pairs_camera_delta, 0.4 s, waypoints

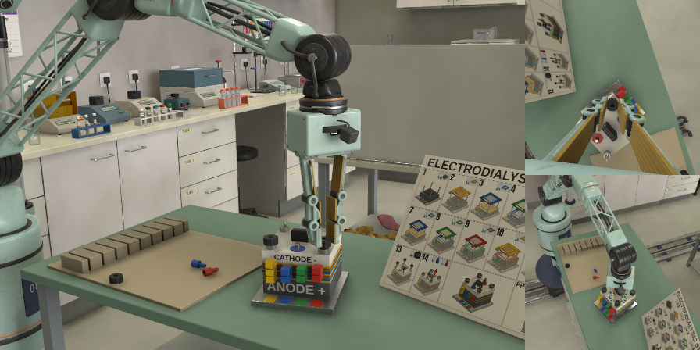R 120 112 1215, 3 97 23, -90 13 -42, 26. Base. Camera 1397, -3 -97 -23

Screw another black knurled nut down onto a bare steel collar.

position x=+0 y=+0 z=+0 rotation rx=+1.0 ry=+35.6 rz=+8.6 grip=-3 | base forward=+0 left=+0 turn_left=+0.0
